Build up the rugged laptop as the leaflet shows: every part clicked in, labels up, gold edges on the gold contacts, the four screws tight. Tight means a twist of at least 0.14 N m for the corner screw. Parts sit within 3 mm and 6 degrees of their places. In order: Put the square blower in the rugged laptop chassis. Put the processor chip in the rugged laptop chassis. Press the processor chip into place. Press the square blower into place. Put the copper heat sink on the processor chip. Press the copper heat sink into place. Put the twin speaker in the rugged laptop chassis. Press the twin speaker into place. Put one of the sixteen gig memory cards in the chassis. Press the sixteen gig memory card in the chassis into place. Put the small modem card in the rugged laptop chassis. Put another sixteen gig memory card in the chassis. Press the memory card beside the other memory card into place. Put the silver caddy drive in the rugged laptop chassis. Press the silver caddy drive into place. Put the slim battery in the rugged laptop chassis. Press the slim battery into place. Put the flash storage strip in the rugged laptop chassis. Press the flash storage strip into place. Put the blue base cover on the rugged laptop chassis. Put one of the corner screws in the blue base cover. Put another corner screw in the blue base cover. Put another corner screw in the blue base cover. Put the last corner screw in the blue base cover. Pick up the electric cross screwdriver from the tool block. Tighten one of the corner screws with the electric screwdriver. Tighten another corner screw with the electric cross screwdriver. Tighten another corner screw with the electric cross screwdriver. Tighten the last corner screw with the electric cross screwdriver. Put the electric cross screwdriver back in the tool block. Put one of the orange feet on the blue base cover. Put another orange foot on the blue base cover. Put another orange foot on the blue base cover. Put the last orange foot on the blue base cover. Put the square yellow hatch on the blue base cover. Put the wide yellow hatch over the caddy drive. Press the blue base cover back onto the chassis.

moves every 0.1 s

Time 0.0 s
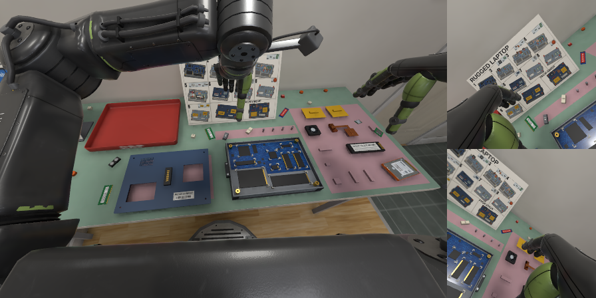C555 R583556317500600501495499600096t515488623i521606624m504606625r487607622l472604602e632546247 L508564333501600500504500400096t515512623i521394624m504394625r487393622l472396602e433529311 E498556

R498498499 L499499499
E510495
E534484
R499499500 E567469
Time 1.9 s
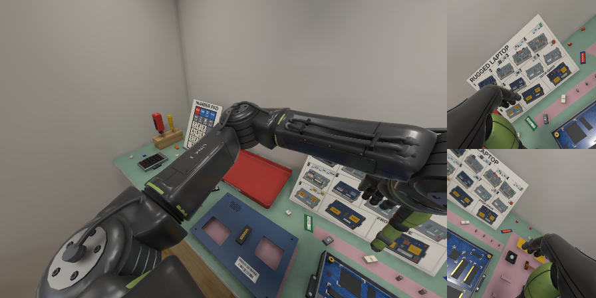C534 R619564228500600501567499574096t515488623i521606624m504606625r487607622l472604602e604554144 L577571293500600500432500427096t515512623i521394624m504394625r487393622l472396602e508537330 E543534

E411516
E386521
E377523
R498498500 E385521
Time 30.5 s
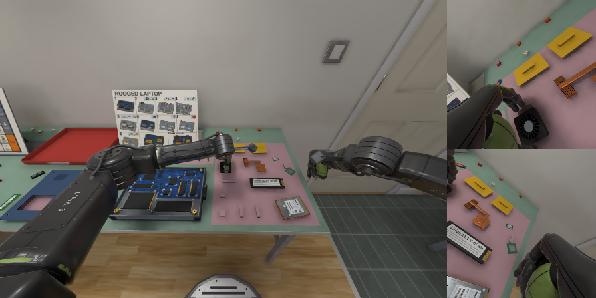C542 R573603332500600500499500600000t521544580i517547624m506544574r490540567l477538560e630553255 L502626365500600500504500400064t515493624i524413625m506414625r490460566l478460559e431571310 E500542

L499510499e503502500
hold
L500501499500500500500
hold
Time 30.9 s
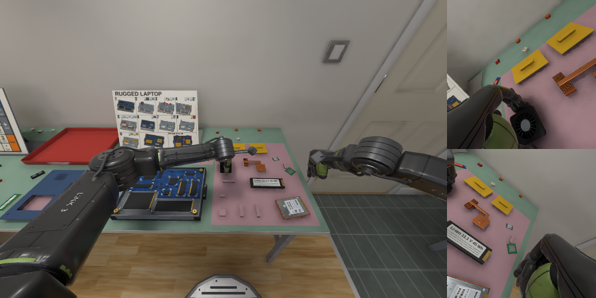C542 R573603332500600500499500600000t521544580i517547624m506544574r490540567l477538560e630553255 L502629365500600500505500400064t515493624i524413625m506414625r490460566l479461560e432571310 E500542

Lt500495500i500504500m501503500
Lt500494500i500505500m500505500
Lt500494500i500506500
Lt500495500i500505500m500505500
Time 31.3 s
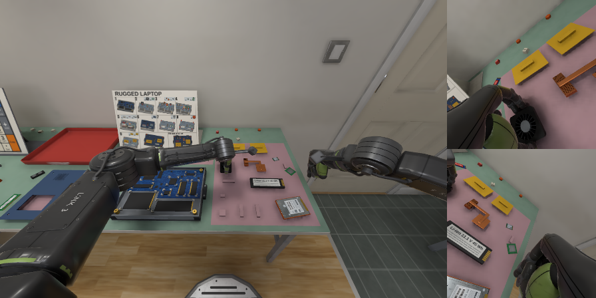C542 R573603332500600500499500600000t521544580i517547624m506544574r490540567l477538560e630553255 L502629366500600501505501400055t515488624i524416625m506418625r490460566l479461560e432571310 E500542

Lt500496500i500505500m500505500
Lt500496500i500505500
Lt500497500i500505500m500504500
Lt500496500i500505500m500499500
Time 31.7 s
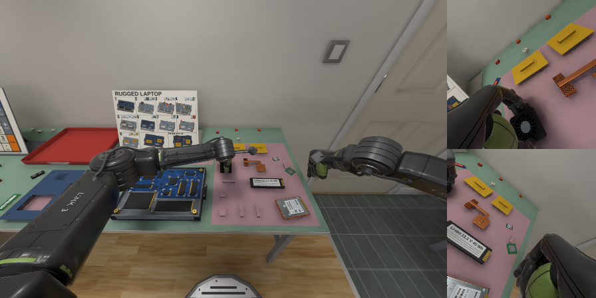C542 R573603332500600500499500600000t521544580i517547624m506544574r490540567l477538560e630553255 L502629366500600501505501400048t515484624i524420625m506422625r490460566l479461560e432571310 E500542

Li500505500
Lt500496500i500499500
L498501498t500496500i500499500
Lt500496500
